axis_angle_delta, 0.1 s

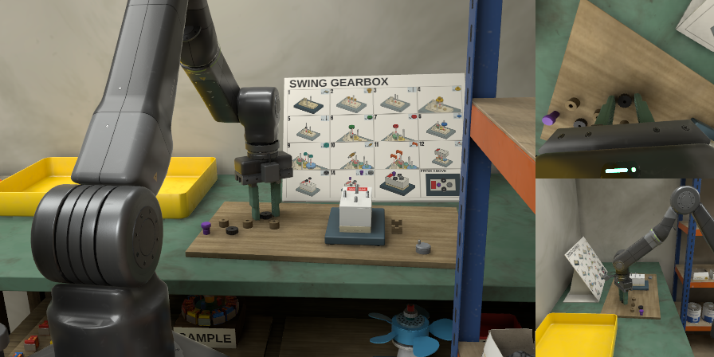R 586 188 26, 0 0 -100, 88 -47 0, 34. Base. Camera -322 -582 467, 73 61 -30, 63 -77 -4

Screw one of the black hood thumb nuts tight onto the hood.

position: 0.0 0.0 0.0; rotation: 0.85 -0.53 0.00 0.4; gripper: 1.7
base: 0.0 0.0 0.0
